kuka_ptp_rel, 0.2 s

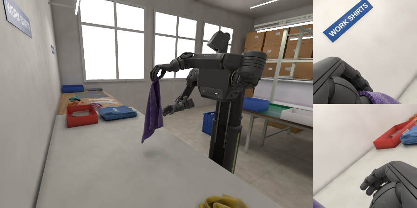R joints 0 34 -54 138 -49 -81 145, 415 -107 201, 82 47 -34, 50 -87 0, 40, tips 12 13 105, 18 66 106, 3 65 105, -11 66 102, -24 68 92. L joints 108 35 -93 109 44 -59 73, 597 24 444, 48 -16 -87, -82 27 -50, 0, tips 14 -35 103, 17 -47 105, 3 -48 104, -10 -43 102, -23 -45 92. Torso joints 792. Base. Camera 988 724 514, -49 -84 -24, -87 50 3

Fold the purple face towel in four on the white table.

L: GRIP(0.0)
